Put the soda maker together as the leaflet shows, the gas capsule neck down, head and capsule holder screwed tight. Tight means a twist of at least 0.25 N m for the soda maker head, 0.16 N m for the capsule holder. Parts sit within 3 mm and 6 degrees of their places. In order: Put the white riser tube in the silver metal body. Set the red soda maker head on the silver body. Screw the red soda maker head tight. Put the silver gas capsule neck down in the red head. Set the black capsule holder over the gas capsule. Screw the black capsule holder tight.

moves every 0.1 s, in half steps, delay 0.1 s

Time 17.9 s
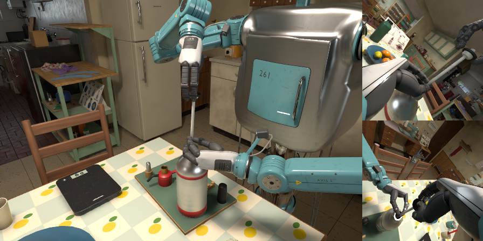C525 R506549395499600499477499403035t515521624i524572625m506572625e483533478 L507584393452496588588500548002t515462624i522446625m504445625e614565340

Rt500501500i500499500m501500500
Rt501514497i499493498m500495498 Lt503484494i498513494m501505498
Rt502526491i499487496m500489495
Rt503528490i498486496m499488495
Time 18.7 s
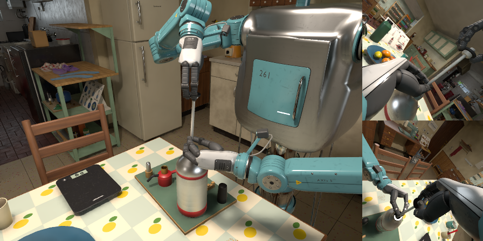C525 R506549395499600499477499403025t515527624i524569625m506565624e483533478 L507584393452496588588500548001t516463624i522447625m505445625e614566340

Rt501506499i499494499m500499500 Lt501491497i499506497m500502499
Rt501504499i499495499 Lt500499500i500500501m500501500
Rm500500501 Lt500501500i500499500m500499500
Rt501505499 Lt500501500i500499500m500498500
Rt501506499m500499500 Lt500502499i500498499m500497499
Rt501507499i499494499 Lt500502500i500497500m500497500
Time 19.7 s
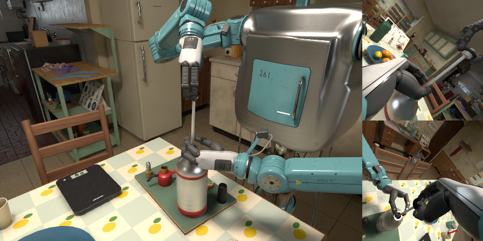C525 R506549395499600499477499403028t515525624i524569626m506566625e483533478 L507584393452496588588500548020t516471624i522436625m505436625e614565340

Rt501506499i499495499
hold
Rt502505499
hold
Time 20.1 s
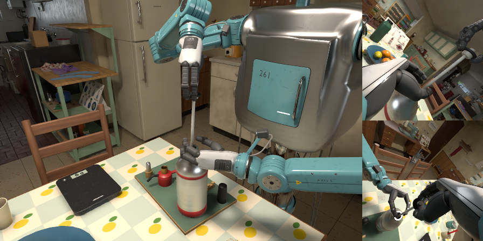C525 R506549395499600499477499403028t515524624i524569626m506566625e483533478 L507584393452496588588500548025t516473624i521433625m504433625e614565340

hold
Rt501506499
Rt500507499 L503500495t500506500i500494500m500493500
L510500482t500507500i500493500
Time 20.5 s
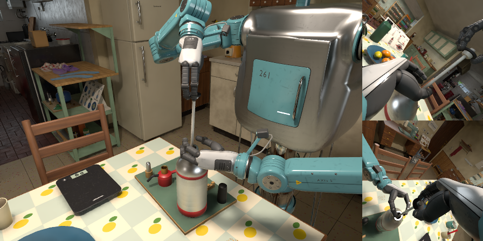C525 R506549395499600499477499403028t516524624i524569626m506566625e483533478 L507584393452496588588500548025t516474624i521433625m504433625e614565340

R500508500 L520502465
R499524497 L530504443
R499546497 L531514434498504499500t500504500i500496500m500496500
R498564499t501506499e503528517 L523532436494512498500t500509500i500491500m500491500
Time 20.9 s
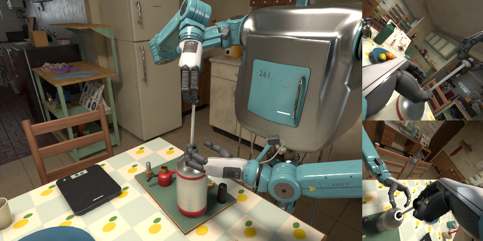C525 R506552395499600499477499403028t515524624i524569626m506566625e483535478 L511584384452497588588500548039t515480624i521426625m504426625e617561336

R498574499501500498500 L505556450490522498500t500514500i500486500m500486500
R497578498t501505499 L486576471485530494500t500518500i500483500m500483500
R497578498 L475586487481534492500
R498578499 L471586492480534494500
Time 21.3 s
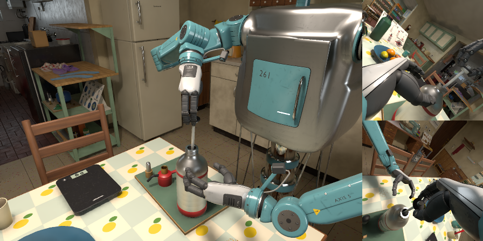C525 R506568394500600500477500403028t515524624i524569626m506566625e484542482 L512598375468506595595501532071t515496624i521410625m504410625e609554334

R500568500500500500500 L477572494483528496500
R500554500 L485550494488518496500
R498534499 L491528496492510497500
R501516498 L497512498
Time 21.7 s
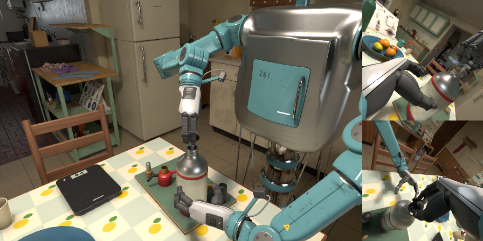C525 R506581394500600500477500403028t515524624i524569626m506566625e486550485 L509611374486516598599500514080t515501624i521406625m504406625e591559345

hold
hold
R500498500
hold
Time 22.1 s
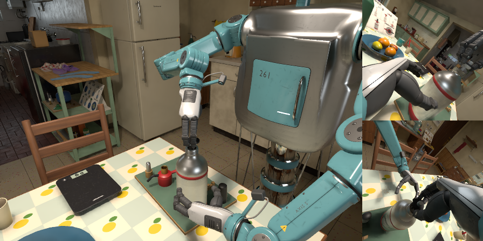C525 R506583394500600500477500403028t515524624i524569626m506566625e487551485 L509612374487517598599500513080t515501624i521406625m504406625e589560347

hold
R494508501501502498500
R492516502
R493520503
R497520501t501504499i500496499
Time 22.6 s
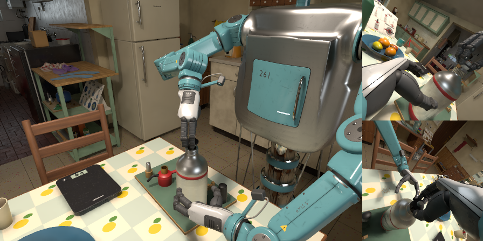C525 R505584394500600500476500403028t515524624i524569626m506566625e487551485 L509612374487517598599500513080t515501624i521406625m504406625e589560346

R500514500t500501500i500499500m500499500
Rt500499500i500501500m500501500
Rt500499500i500502500m500502500
Rt500498500i500502500m500503500
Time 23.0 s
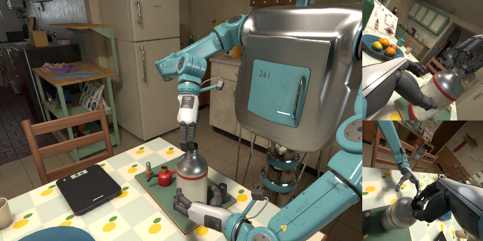C525 R505587395500600500476500403030t515523625i524569626m506566625e487552486 L509612374487517598599500513080t515501624i521406625m504406625e589560346

Rt500498500i500503500m500503500
Rt500495500i500506500m500507500
Rt500494500i500506500m500508500
Rm500507500
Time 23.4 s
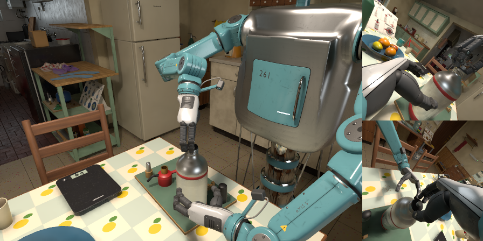C525 R505587395500600500476500403036t515521624i524573626m506570625e487552486 L509612374487517598599500513080t515501624i521406625m504406625e589560346

Rt500498500
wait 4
Lt500501500i500498500m500499500
Lt500509499i500488497m500493499
Lt497521494i500476490m500481494
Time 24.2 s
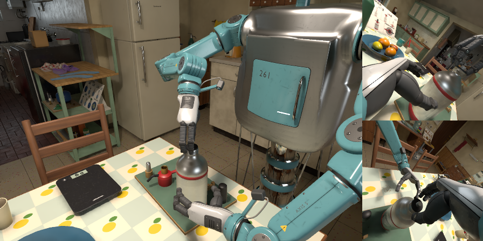C525 R505587395500600500476500403046t515516624i524577626m506577625e487552486 L509612374487517598599500513080t515501624i521406625m504406625e589560346

Lt498529487i500470484m500474489
Lt501526484m500474487
Lt500516488i500486490
Lt502506494m500489493
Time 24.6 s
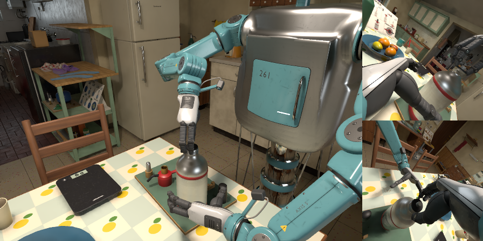C525 R505587395500600500476500403046t515516624i524577626m506577625e487552486 L509612374487517598599500513096t514529614i521376611m504381615e589560346

Lt500502497
Lt501501498
R500490500
R500474500
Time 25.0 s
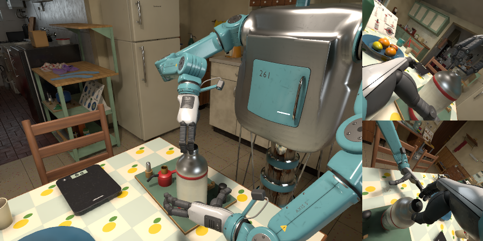C525 R505587395500600500476500403046t515516624i524577626m506577625e487552486 L509612374487517598599500513096t515536607i522370607m504370609e589560346

R490466515500496500500t500502500i500498500
R469466542500488500500t501508499i500495499m500497499
R448478568500482500500t500503500i500497500m500498500
R433498590500476500500t500505499i500497499m500498500
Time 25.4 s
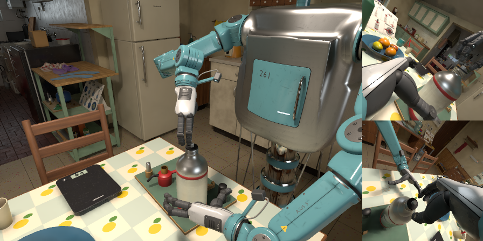C525 R502581398500600500480500402042t515519624i524575626m506577625e485549490 L509612374487517598599500513096t515536606i522370607m504370608e589560346

R431528596500470500500t500498500i500501500m500499501
R435558586500466500500e514486600
R449586567500468500500
R468610543502470501500
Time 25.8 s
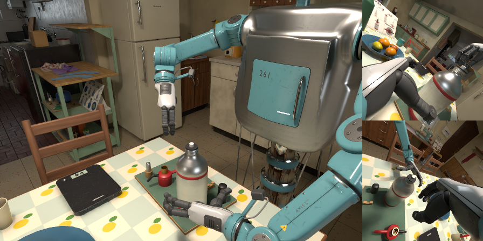C525 R488586417500600500501500400039t515521624i524574625m506575625e486545512 L509612374487517598599500513096t515536606i522370607m504370608e589560347

R482622526502472501500
R487620515500472500500
R491600513500478500500
R494570508501486503500
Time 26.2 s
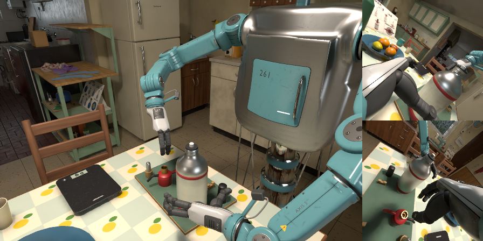C525 R483610424501600500521500402040t515520624i524574625m506575626e489552516 L509612374487517598599500513096t515536606i522370607m504370608e589560347

R497540505501492503500
hold
hold
R500500500500500500500
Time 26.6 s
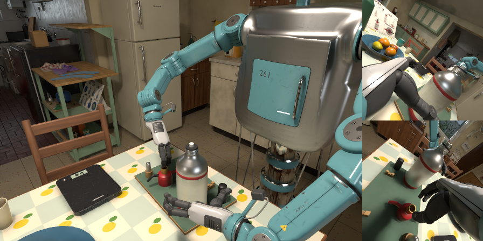C525 R482620425500600500529500404040t515520624i524574625m506575626e491556514 L509612374487517598599500513096t515536606i522370607m504370608e589560347

hold
hold
R502510501m500499500
R502522501t500504500i500498500m500497499
R502534501t500501500i500499500m500499500
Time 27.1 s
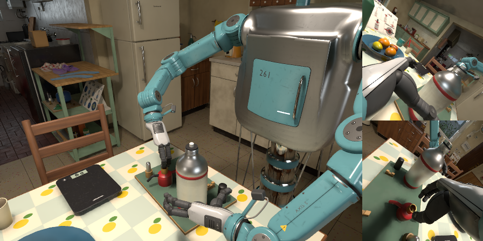C525 R482621425500600500528500404040t515520624i524574625m506574625e491556514 L509612374487517598599500513096t515536606i522370607m504370608e589560347

R501540498t500504500i500498500m500498500
R501536498t500499500i500500501m500501500
R500528500i500501500
R500514500i500501500
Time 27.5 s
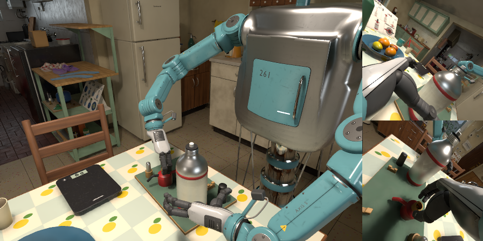C525 R482629425500600500529500404036t515522624i524573626m506573625e493559512 L509612374487517598599500513096t515536606i522370607m504370608e589560347

hold
hold
Rt500502500i500497500m500498500
Rt500507500i500491500m500492500
Rt500511500i500488500m500489500
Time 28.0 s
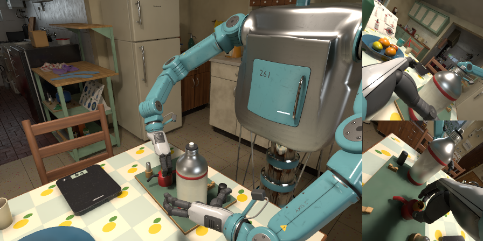C525 R482630425500600500529500404036t515521624i524572625m506573625e493560512 L509612374487517598599500513096t515536606i522370607m504370608e589560347

Rt500505500i500495500m500495500
Rt501508498i499496498m500497498
Rt502519494i498493497m500494497
Rt502521492i498491496m500492496
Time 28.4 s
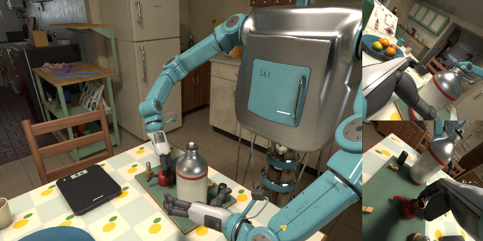C525 R482630425500600500529500404020t515530624i524564625m506565624e493560512 L509612374487517598599500513096t515536606i522370607m504370608e589560347

Rt502517494i499491497
Rt502519492i499489496m499491496
Rt502519493
Rt502521492i498486496m499489496
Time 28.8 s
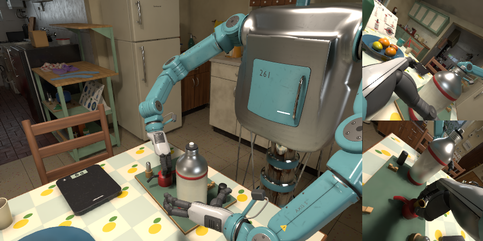C525 R482630425500600500529500404016t516533622i524564624m506564624e493560512 L509612374487517598599500513096t515536606i522370607m504370608e589560347

hold
R500490500 L499502509t500495505i500505505m500505505
R500476500 L496504524t500489509i500511509m500511509
R498456499500496500500 L493506541t500488509i500512509m500512509
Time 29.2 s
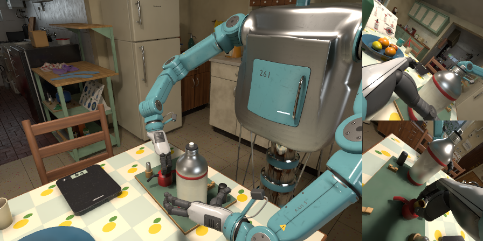C525 R482629425500600500529500404016t515532623i524563625m506563624e493560512 L508612375487517598599500513096t515534608i521372609m504372611e589560347

R501436498500490500500 L493508556t500490507i500513509m500512509
R503420495500470500500t503526490i498485495m500488495 L493510563t500494504i500504503m500505503
R508412488501440498500t504530487i497483494m500486494 L493512566t500496503i500503503m500504503
R511404481501416498500t504533485i497481493m500484493e468464434 L492512560t500497502i500502502
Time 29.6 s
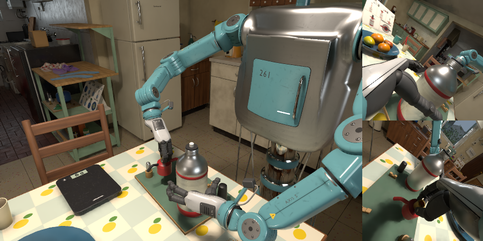C525 R483615424499600500543500410016t515532623i524563625m506563624e490555513 L507614387487517598599500513096t515522617i521385618m504385620e589561348

R513396477501402498500e468458412 L493510549t500501500i500503501m500502501
R516392477500396500500t504532485i497482493m499485493e474454397 L496506531t500494502i499512505m500508503
R518388478500396500500t505531487i496484494e483448388 L500502514t500502499i500506504m500505503
R519392476501396498500t505529488i496486495m499486494e492442382 Lt500494503i500509505m500509504
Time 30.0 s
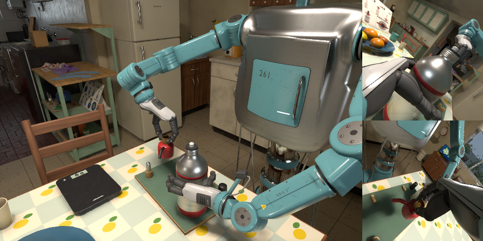C525 R486593420499600499591500459015t514532623i525562625m507563624e484547496 L505616396487517598599500513096t515519619i521391622m504390622e588563350

R521398470501394498500t505527489i497486495m499487495e499426378 L500500500t500491504i500509502m500510502
R527410461501394498500t505525490i498486495m499488495e511404379 Lt500488505i500499499m500511501
R537422450502396501500t505524491i498487495e529394374 Lt500500499m500511500
R548440438502396501500t504523491m500489495e554396370 Lt500490502i500511503m500503501
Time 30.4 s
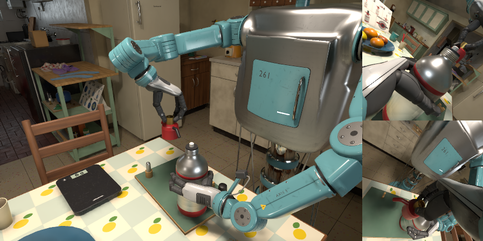C525 R491573413501600499594499533016t515532623i524562625m506563624e484532472 L505616396487517598599500513096t515512623i521395624m504401625e588563349

R556460427500398500500t504522492m500490496e578398369 Lt500475503i499525505m500507501
R555472424500406500500i498488496e599408379 Lt501460502i499533504m501511500
R548478431499420502500e602434398 Li499527503m501512500
R534492451499442502500t503523491i498487496e579468435 Lt501463501i499528501m500513499
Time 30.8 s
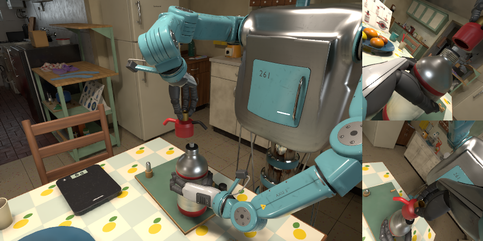C525 R502565398501600500550499587016t515531623i524562625m506562624e500511445 L505616396487517598599500513089t515507623i521401626m504404626e588563350

R517514475499470502500t503524491e537502467
R505522493500490500500
Ri497486495m500489495 Lt501465502i499524502m500512500
Lt501467502i499522502m500511500
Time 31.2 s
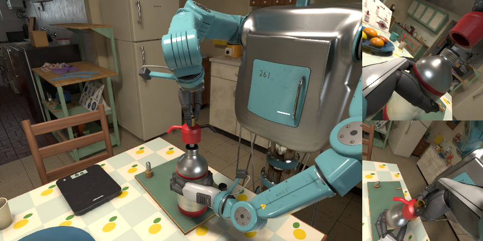C525 R505567394500600501531499595016t515532623i524563625m506563624e510509436 L506616396487517598599500513088t515507623i521403625m504404626e588563350

Lt501468502i499521502
Lt501467502i499523502
Lt501466502
hold
R500502500
R503510502
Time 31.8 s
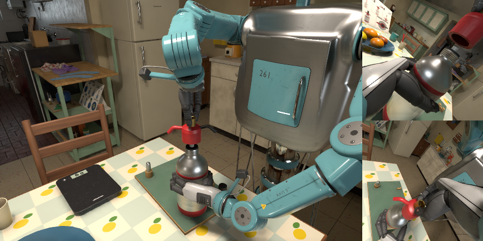C525 R505567394500600500531500595016t515532623i523563625m506563624e510509436 L506616396487517598599500513089t515507623i521402625m504404626e589563350

R505518506499500502500
R504524505e485518511
R501526503e488530504
R499526502e492528504
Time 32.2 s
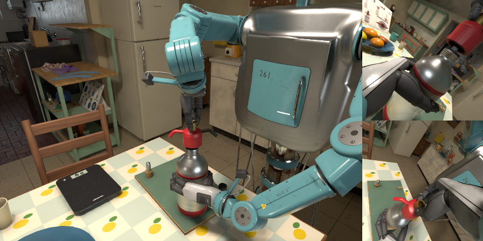C525 R506571394500600500531500595016t515532623i523563625m506563624e508511437 L506616396487517598599500513089t515507623i521402625m504404626e589563350

R500520500e496520502
R500518500e498518499
R500516500498504499500e494518501
R500508500498524499500e489522505
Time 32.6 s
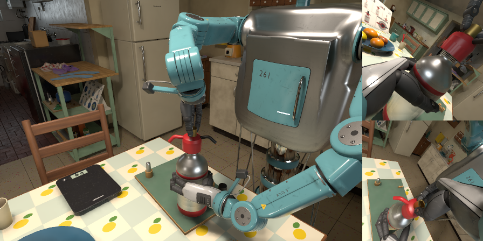C525 R506575395500600500532500595016t515531623i523563625m506562624e507516437 L506616396487517598599500513089t515507623i521402625m504404626e589563350

R500504500500550500500e484526513
R500504500500582500500t503525490
R502504501498608499500
R502504501498620499500e431508574
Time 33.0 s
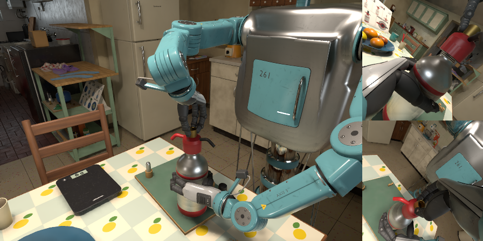C525 R506576395499600500569501572016t515531623i523562625m506562624e503520441 L506616396487517598599500513089t515507623i521402625m504404626e589563349

R503504499499622497500t504526490
R503504499499622497500e433498604
R503504499499622497500
R503504499499622497500e453484613
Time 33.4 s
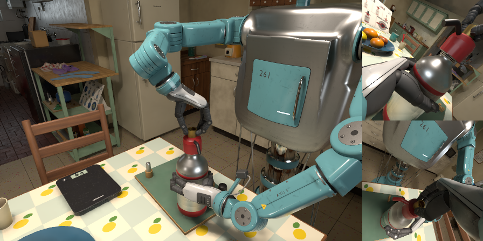C525 R506576395499600500600501493016t515531624i523562625m506562624e489521459 L506616396487517598599500513089t515507623i521402625m504404626e589563350

R503504499498618499500
R504504498497604498500e481460577
R504504498498588496500
R504504498499578497500
